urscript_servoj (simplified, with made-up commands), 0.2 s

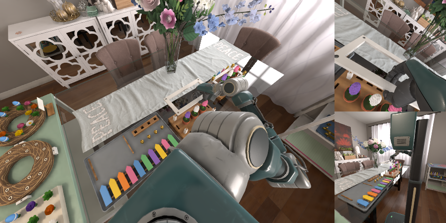R joints -49 24 61 128 68 -68 -12, 232 -450 227, 6 9 -99, 98 -18 4, 18, tips 15 31 124, 24 64 125, 6 63 125, -10 42 56, -22 42 51. Torso joints 810. Base. Head -46 60. Camera 95 -53 755, 35 -35 -87, -72 -69 0
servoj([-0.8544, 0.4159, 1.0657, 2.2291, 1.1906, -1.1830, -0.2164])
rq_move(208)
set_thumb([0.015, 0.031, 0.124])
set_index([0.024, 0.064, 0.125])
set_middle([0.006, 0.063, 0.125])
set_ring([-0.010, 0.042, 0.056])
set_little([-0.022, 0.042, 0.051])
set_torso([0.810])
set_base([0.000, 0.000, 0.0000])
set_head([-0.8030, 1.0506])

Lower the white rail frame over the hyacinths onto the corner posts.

servoj([-0.8759, 0.2951, 1.1018, 2.1626, 1.2514, -1.1647, -0.4212])
rq_move(248)
set_thumb([0.017, 0.053, 0.116])
set_index([0.022, 0.052, 0.121])
set_middle([0.005, 0.053, 0.121])
set_ring([-0.010, 0.041, 0.057])
set_little([-0.021, 0.041, 0.051])
set_torso([0.811])
set_base([0.000, 0.000, 0.0001])
